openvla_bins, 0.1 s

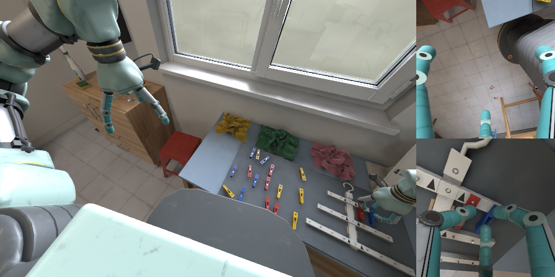R 683 298 578, 14 70 70, 86 26 -43, 28, tips 0 -24 145, 18 11 145, -19 11 145. L -198 -69 398, 0 65 76, 96 21 -18, 142, tips 0 82 147, 71 -41 147, -71 -41 147. Base. Camera 678, 0 -65 -76

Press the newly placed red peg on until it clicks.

113 120 130 130 126 129 31 128 125 129 133 131 130 124 130 130 128 128 127 128 128 128 255 128 128 128 128 128 128 128 128 128 128 128 128
